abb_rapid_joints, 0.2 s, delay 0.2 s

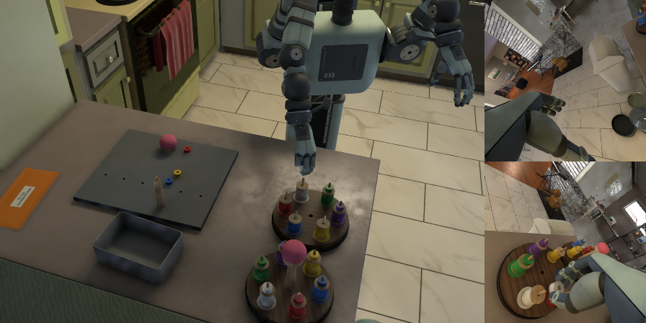R joints 158 -12 -13 112 -20 -8 5, 534 -195 135, 0 0 -100, 100 5 0, 14, tips 13 24 105, 20 51 106, 5 51 106, -8 35 49. L joints 169 22 49 111 67 -28 2, 447 169 280, 0 0 -100, -96 -29 0, 81, tips 13 10 103, 18 -89 104, 3 -89 105, -11 -90 102. Torso joints 717. Base. Camera 1383 -436 910, -75 7 -66, 9 100 0
T_ROB_R: MoveAbsJ [157.5,-12.1,-13.1,112.3,-19.6,-8.4,4.5], vmax, fine, tool0;
T_ROB_R: g_MoveTo 14.1;
T_ROB_R: Set_thumb [12.8,24.4,104.6];
T_ROB_R: Set_index [19.8,51.0,106.0];
T_ROB_R: Set_middle [5.2,51.3,105.9];
T_ROB_R: Set_ring [-8.3,35.5,48.5];
T_ROB_L: MoveAbsJ [169.4,22.5,48.8,111.3,66.8,-27.7,1.6], vmax, fine, tool0;
T_ROB_L: g_MoveTo 80.6;
T_ROB_L: Set_thumb [12.6,10.3,103.3];
T_ROB_L: Set_index [17.7,-89.0,104.3];
T_ROB_L: Set_middle [3.4,-89.5,105.3];
T_ROB_L: Set_ring [-10.6,-90.1,102.1];
Set_torso [716.9];
Set_base [0.0,0.0,0.0];

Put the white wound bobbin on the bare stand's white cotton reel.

T_ROB_R: MoveAbsJ [156.9,-11.0,-11.7,112.8,-17.8,-7.0,3.5], vmax, fine, tool0;
T_ROB_R: g_MoveTo 0.0;
T_ROB_R: Set_thumb [13.5,32.2,102.0];
T_ROB_R: Set_index [19.0,46.4,104.7];
T_ROB_R: Set_middle [5.2,46.9,104.1];
T_ROB_R: Set_ring [-8.3,35.0,48.9];
T_ROB_L: MoveAbsJ [169.3,22.5,48.8,111.4,66.8,-27.6,1.7], vmax, fine, tool0;
Set_base [0.1,0.0,0.0];
